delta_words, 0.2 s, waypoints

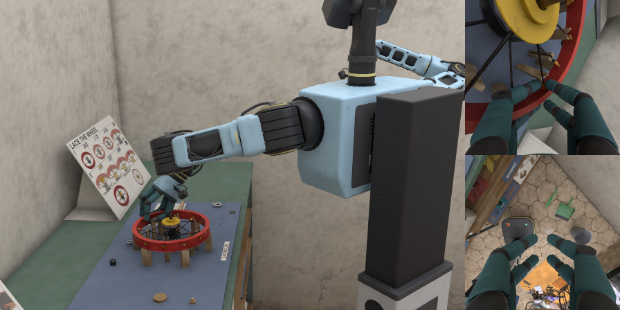R 402 350 1558, 0 100 0, 80 0 59, 13, tips 19 -14 131, 19 15 131, -19 15 131, -19 -14 131. L -261 598 1324, -59 73 -35, -59 -68 -44, 4, tips 19 11 130, 19 -9 130, -19 -10 130, -19 9 130. Base. Camera 683, -1 30 95, 100 2 0

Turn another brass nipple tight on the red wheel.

R right 0t500501500i500500500m500499500 L left 2 down 1 tipaway 0 close 2t500500500i500502500m500502500r500498500 B500500500
